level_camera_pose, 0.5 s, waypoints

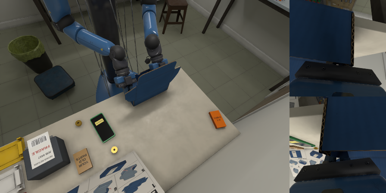R -31 613 339, 29 70 -65, 84 14 52, 16. L 147 623 453, 36 72 -59, 86 0 52, 13. Base. Camera 1453, 6 87 50, 100 -6 0
R492653335529570435584514552016 L537656363536572441586500552013 B500500500

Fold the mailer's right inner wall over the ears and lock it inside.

R492660335526570433584517551017 L537656363536571440586500551000
